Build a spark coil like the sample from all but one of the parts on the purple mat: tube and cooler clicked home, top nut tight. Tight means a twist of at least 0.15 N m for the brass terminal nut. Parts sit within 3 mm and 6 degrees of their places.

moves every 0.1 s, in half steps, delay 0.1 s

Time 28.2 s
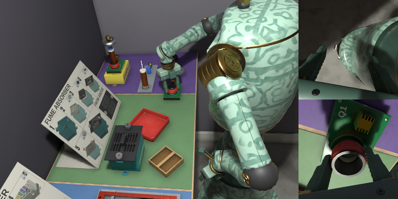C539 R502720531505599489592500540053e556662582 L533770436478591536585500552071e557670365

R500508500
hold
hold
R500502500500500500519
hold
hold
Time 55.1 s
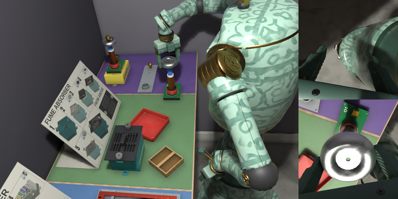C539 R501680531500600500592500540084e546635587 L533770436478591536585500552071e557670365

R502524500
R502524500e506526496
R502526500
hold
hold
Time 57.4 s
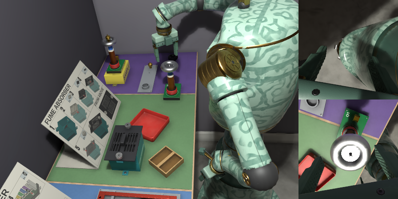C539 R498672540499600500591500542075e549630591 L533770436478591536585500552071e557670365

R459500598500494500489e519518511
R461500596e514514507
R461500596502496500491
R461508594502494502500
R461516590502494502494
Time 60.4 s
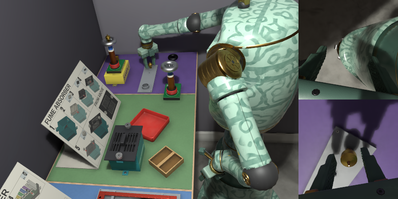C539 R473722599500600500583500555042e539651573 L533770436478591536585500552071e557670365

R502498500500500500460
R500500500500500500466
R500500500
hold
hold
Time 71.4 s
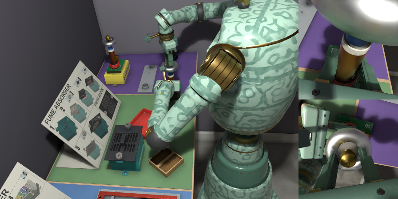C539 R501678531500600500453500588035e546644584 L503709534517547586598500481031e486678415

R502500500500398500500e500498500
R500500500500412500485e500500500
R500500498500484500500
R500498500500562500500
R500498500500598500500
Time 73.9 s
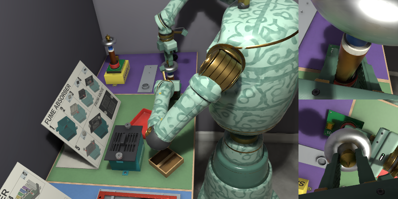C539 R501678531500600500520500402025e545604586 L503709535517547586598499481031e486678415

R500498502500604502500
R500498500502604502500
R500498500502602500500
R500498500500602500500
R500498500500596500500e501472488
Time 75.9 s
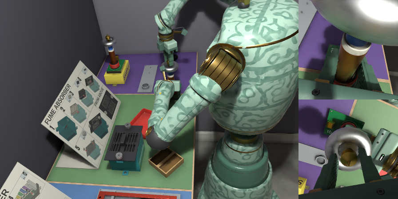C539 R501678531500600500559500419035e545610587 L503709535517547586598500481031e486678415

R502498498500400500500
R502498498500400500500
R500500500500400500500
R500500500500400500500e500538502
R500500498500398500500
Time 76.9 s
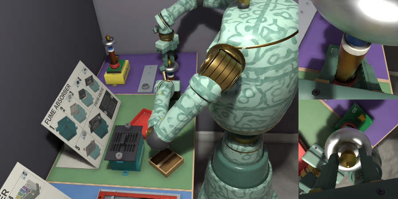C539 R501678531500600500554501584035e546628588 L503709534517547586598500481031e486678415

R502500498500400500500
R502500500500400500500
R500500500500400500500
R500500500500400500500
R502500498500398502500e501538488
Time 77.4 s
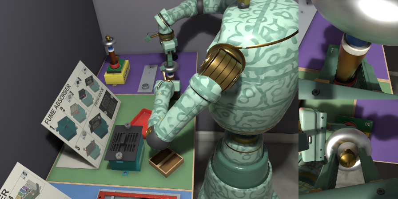C539 R501678531500600500461500592035e546637586 L503709534517547586598500481031e486678415

R502498498500398502500
R500498500500414500485
R500500500500488500500
R502502500502564500500e500482506
R500500500502598500500
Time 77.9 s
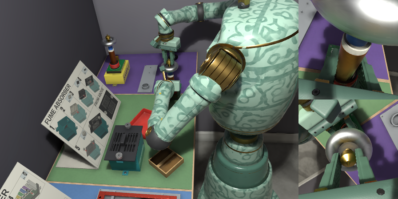C539 R501678531500600500421500561025e546641585 L503709534517547586598500481031e486678415

R500500500500604500500
R500500500500604500500
R500500500500602500500e498470506
R500500500500602500500
R500500500500604500500
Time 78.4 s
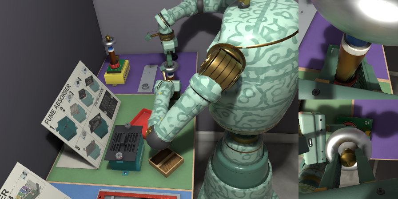C539 R501678531500600500507500600025e546631588 L503709534517547586598500481031e486678415

R500500500500604500500
R500500500500602500500
R500500500500602500500
R500500500500602500500e498472500
R500500500500602500500
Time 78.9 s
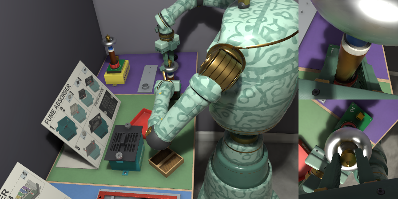C539 R501678531499600500587501549025e546622589 L503709534517547586598500481031e486678415

R500500500500604500500
R500500500500602500500
R500500500500602500500
R500500500500602500500
R500500500500602500500
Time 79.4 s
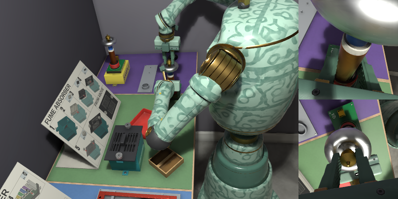C539 R502678531499600500589501454025e545612588 L503709534517547586598500481031e486678415

R500500500500604500500e498472494
R500500500500604500500
R500500502500602500500
R500500502500602500500
R498500500500602500500
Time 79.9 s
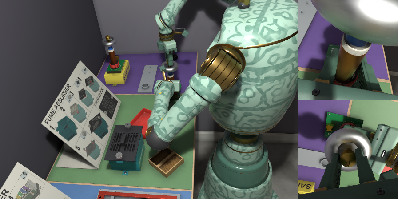C539 R502678531499600500510500401025e545603586 L503709535517548586598500481031e486678415

R498500502500602500500
R500500502500604500500
R500500502500604500500
R500500502502602500500
R500500502502594500500
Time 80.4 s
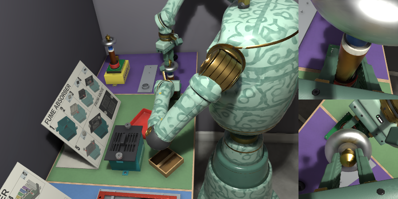C539 R502678531500600500422500437025e544593581 L503709535517548586598499481031e486678415

R500500502502558500500
R500500502502520500500
hold
hold
R500500500500500500500
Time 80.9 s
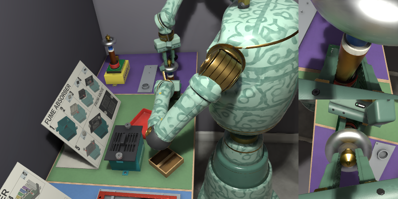C539 R502678531500600500405500469025e544590579 L503709535517548586598499481031e486678415

hold
hold
hold
R500500500500454500510
R500500502500410500500
R500500502500394500500
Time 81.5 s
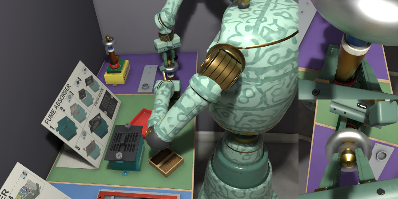C539 R501678531500600500414500448035e544594581 L503709535517547586598500481031e486678415

R502498500500394500500
R502498498500396500500
R500500498500398500500
R500500498500398500500
R502500498500398500500
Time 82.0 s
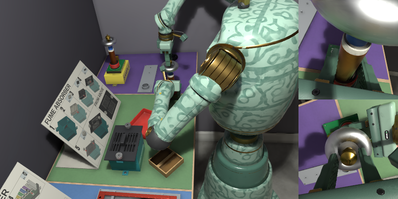C539 R501678531500600500497500400035e545603586 L503709535517547586598500481031e486678415

R502500498500398500500
R500500498500398500500
R500500500500398500500
R500500500500396500500
R500498498500398500500
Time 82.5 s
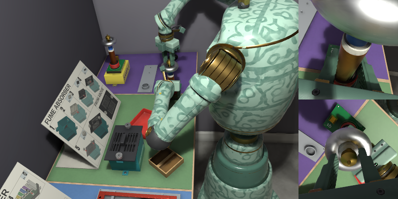C539 R501678531500600500582500443035e545612588 L503709535517547586598500481031e486678415

R502498498500398500500
R502500500500398502500
R500500500500398502500
R500500498500396500500e500538500
R500500498500396500500
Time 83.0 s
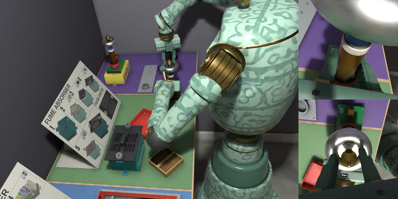C539 R501678531499600500593501537035e546622589 L503709535517547586598500481031e486678415

R502500498500398500500
R502500498500398500500
R500500498500398502500
R500500500500398502500e500538494
R502500500502398500500
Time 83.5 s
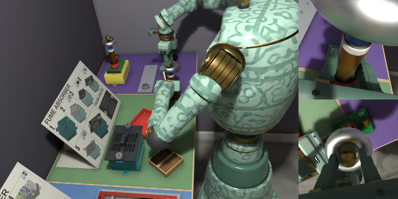C539 R501678531499600500521500598035e546631588 L503709534517547586598500481031e486678415

R502500498500398500500
R500498498500398500500
R500498500500396500500e501538490
R500500500500396500500
R502500500500412500485
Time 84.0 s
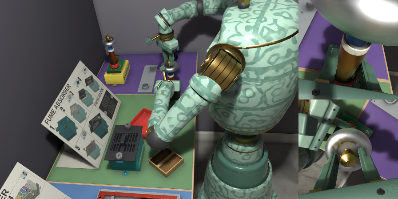C539 R501678531500600500429500571035e546641586 L503709534517547586598500481031e486678415

R502500498500486500500
R500500498500564500500
R500500500502598500500e499470510
R500500500502604500500
R500500500500604500500
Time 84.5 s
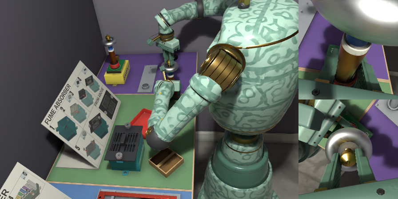C539 R502678531500600500450500587025e546636587 L503709534517547586598500481031e486678415

R500500500500604500500
R500500500500602500500e498470504
R500500500500602500500
R500500500502602500500
R500500500502604500500
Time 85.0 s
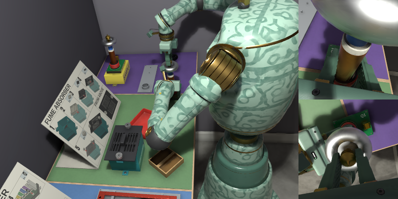C539 R502678531500600500545501589025e546626589 L503709534517548586598500481031e486678415

R500500500500604500500
R500500502500602500500e500472500
R500500500500602500500
R500500500502602500500
R500500500502602500500
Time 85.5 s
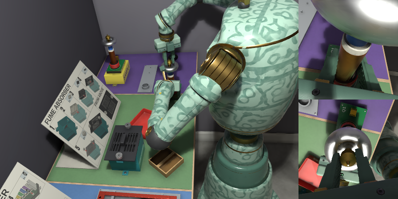C539 R502678531499600500599501511025e545617588 L503709534517548586598500481031e486678415

R500498502500604500500
R500498502500604500500
R500498500500602500500
R500498500500602500500e498474494
R500498500500602500500
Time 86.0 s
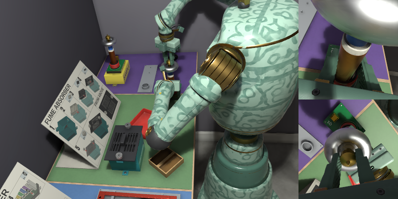C539 R502678531500600500564500423025e545608587 L503709535517548586598500481031e486678415

R500498502500602500500
R500498500500604500500
R500498500502604500500
R500498502502602500500
R500498502500602500500
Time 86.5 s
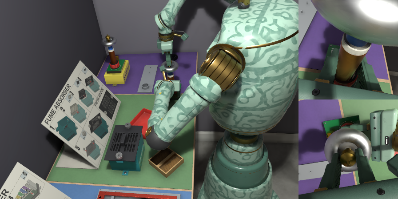C539 R501678531500600500471500404025e545599584 L503709535517547586598500481031e486678415

R500498502502602500500
R500498500502602500500
R500498500502596502500
R500498500502560502500
R500498500500520500500
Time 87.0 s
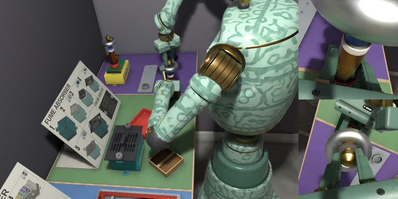C539 R502678531500600500406500465025e544590579 L503709535517548586598500481031e486678415

hold
hold
R500498500500454500510
R500498500500410500500
R502500500500398500500
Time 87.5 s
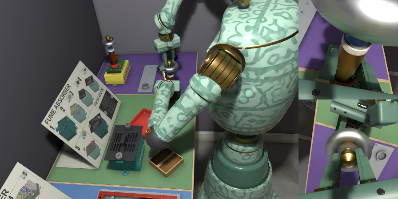C539 R501678531500600500415500447035e544593581 L503709535517547586598500481031e486678415

R502500500500398500500
R500500498500398500500
R500500498500398500500
R502500500500398500500
R502500500500396500500
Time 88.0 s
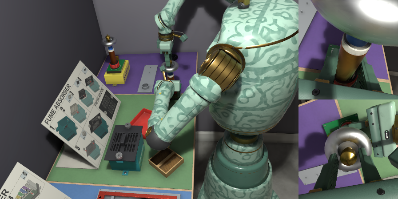C539 R501678531500600500497500400035e545603585 L503709535517547586598500481031e486678415

R500500498500396500500
R500500498500398500500
R502500498500398500500e502536508
R502500500502398500500
R500500500502398500500
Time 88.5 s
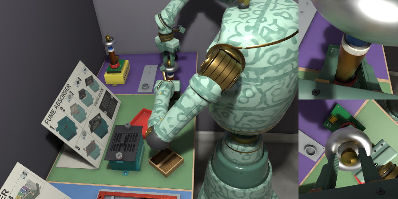C539 R501678531500600500582500443035e545612588 L503709534517547586598500481031e486678415

R500500498500398500500
R502500498500398500500
R502500500500398500500e502540502
R500498500500398500500
R500500500500396500500
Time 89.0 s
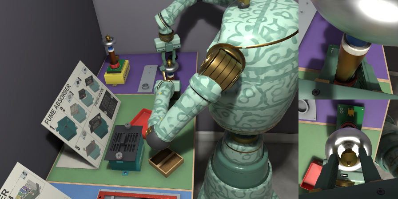C539 R501678531500600500593500537035e546622589 L503709534517547586598500481031e486678415

R502500498500396500500
R502498498500398500500
R500498498500398500500
R500500498500398500500e500538496
R500500498500398500500
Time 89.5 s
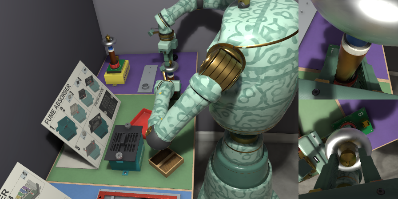C539 R501678531500600500520500598035e546631588 L503709534517547586598500481031e486678415

R500500500500398500500
R502500500500398500500
R502500498500398500500
R500500498500398500500e501540488
R500500500500412500477
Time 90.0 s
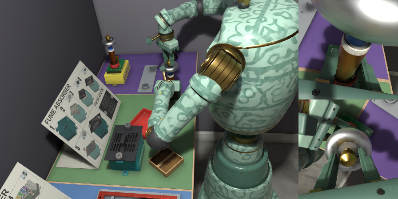C539 R501678531500600500429500571035e546640585 L503709534517547586598500481031e486678415

R502500500500484500500
R500498500500560500500
R500500500500596500500
R500500500502602500500e499468510
R500500500502602500500
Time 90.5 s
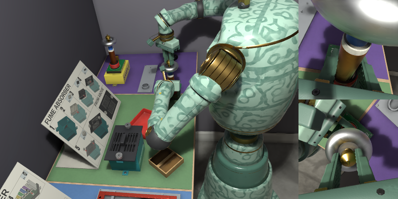C539 R501678531500600500449500586024e546636587 L503709534517548586598500481031e486678415

R500498500500600500500
R500498500500600500500
R500498500502602500500
R500498500502602500500e498472502
R500498500500600500500
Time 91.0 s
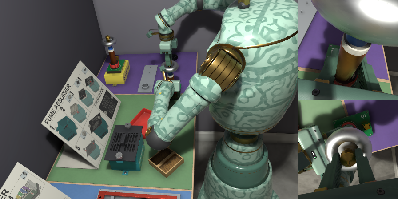C539 R501678531500600500542500591024e546627588 L503709534517547586598500481031e486678415

R500498500500600500500
R500498500502600500500
R500498500502600500500
R500498500500600500500
R500498500500600500500
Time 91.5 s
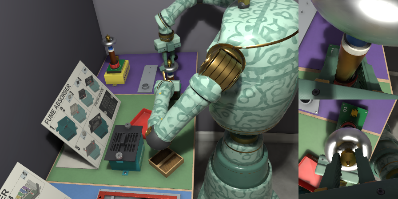C539 R501678531500600500599500517024e545618589 L503709534517548586598499481031e486678415

R500498500502600500500
R500498500500600500500
R500498500500600500500
R500498500500600500500e498474494
R500498500500600500500
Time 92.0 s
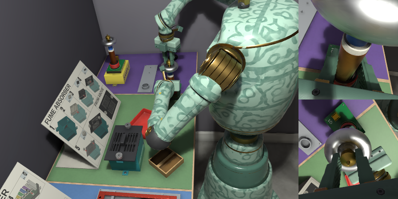C539 R501678531500600500570500429024e545609587 L503709535517548586598499481031e486678415

R500498500500600500500
R500498500500600500500
R500498500500600500500
R500498500500596500500
R500498500500576500500
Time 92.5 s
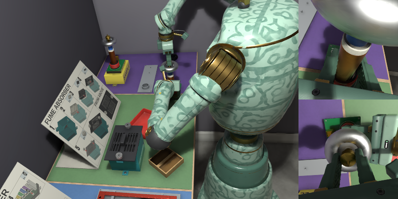C539 R501678531500600500482500402024e545600584 L503709535517548586598499481031e486678415

R500498502500554500500
R500498502500546500500
R500498502500544500500
R500498500502544500500
R500498500502540502500
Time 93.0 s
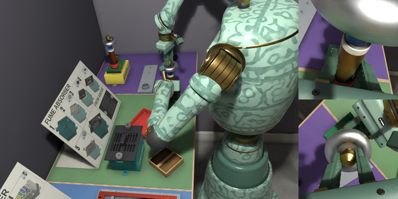C539 R502678531500600500436500423024e544595582 L503709535517548586598499480031e486678415

R500498500500524502500
R500498500500510500500
hold
hold
hold
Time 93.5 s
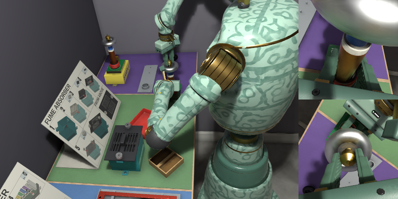C539 R501678531500600500425500434024e544594581 L503709535518547586598499480031e486678415

R500498500500500500520 L500500500502500500529
hold
hold
hold
R502492500 L499494490500498502504
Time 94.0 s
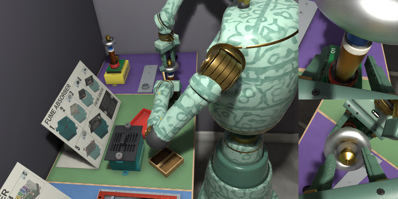C539 R501678531500600500425500434044e544594581 L503709535518547587598499480060e486678415

R502478500 L495486476
R502458498 L492476458500500500505
R500440498 L489466441
R500432498 L488462431
R500430500 L488462431
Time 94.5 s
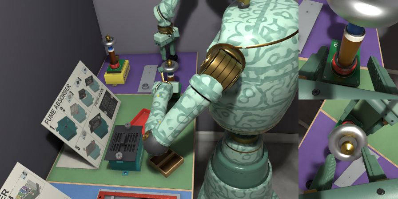C539 R501666531500600500425500434044e548586581 L501702522517547587598500481069e483672402

R502440500 L491466441
R500458500 L492474458
R500476500 L495484474
hold
L500498498
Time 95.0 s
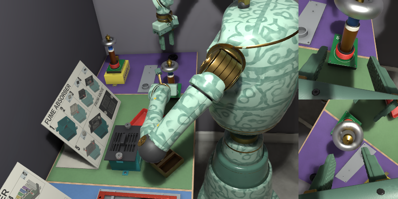C539 R501656531500600500425500434044e551581580 L499696511517547587598500481069e482665392

hold
hold
R500498500
hold
hold
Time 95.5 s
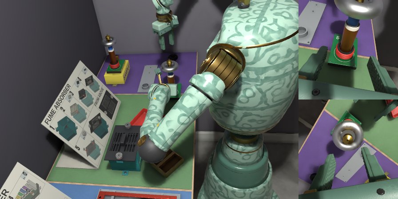C539 R501656531500600500425500434044e551581580 L499696511517547587598500481069e482665392

hold
hold
hold
hold
hold
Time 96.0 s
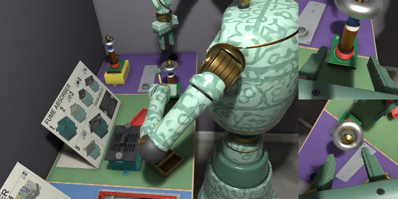C539 R501656531500600500425500434044e551581580 L499696512517547587598500481069e482665392

done
